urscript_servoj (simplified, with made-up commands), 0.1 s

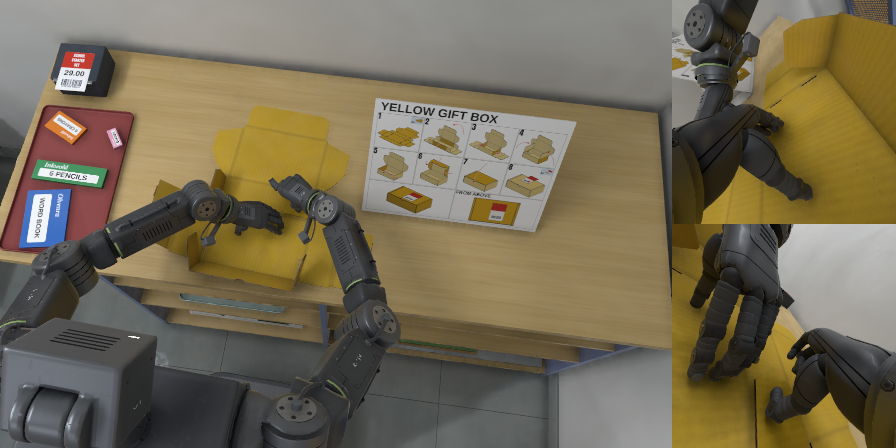R joints 41 21 -54 57 99 -33 -67, 602 -49 19, 19 32 -93, 49 79 37, 28, tips 13 11 90, 13 68 91, 5 36 62, -8 34 55, -18 33 50. L joints 44 20 -66 74 71 -50 -40, 507 -8 13, 1 -3 -100, -23 97 -3, 81, tips 13 9 103, 18 -89 104, 3 -90 105, -11 -90 102, -24 -87 86. Torso joints 842. Base. Camera 76 -266 1303, 35 6 -93, 18 -98 0
right: servoj([0.7079, 0.3612, -0.9389, 0.9956, 1.7352, -0.5812, -1.1692])
right: rq_move(166)
right: set_thumb([0.013, 0.011, 0.090])
right: set_index([0.013, 0.068, 0.091])
right: set_middle([0.005, 0.036, 0.062])
right: set_ring([-0.008, 0.034, 0.055])
right: set_little([-0.018, 0.033, 0.050])
left: servoj([0.7666, 0.3455, -1.1500, 1.2832, 1.2433, -0.8700, -0.6917])
left: rq_move(0)
left: set_thumb([0.013, 0.009, 0.103])
left: set_index([0.018, -0.089, 0.104])
left: set_middle([0.003, -0.090, 0.105])
left: set_ring([-0.011, -0.090, 0.102])
left: set_little([-0.024, -0.087, 0.086])
set_torso([0.842])
set_base([0.000, 0.000, 0.0000])

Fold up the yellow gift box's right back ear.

right: servoj([0.7353, 0.4267, -0.9810, 1.0755, 1.7361, -0.5761, -1.0911])
right: rq_move(165)
right: set_thumb([0.014, 0.010, 0.090])
right: set_middle([0.005, 0.037, 0.062])
right: set_ring([-0.008, 0.034, 0.056])
left: servoj([0.7671, 0.3336, -1.1556, 1.2581, 1.2427, -0.8727, -0.6976])
left: set_thumb([0.012, 0.006, 0.103])
left: set_middle([0.003, -0.090, 0.106])
left: set_little([-0.024, -0.088, 0.086])
set_torso([0.840])
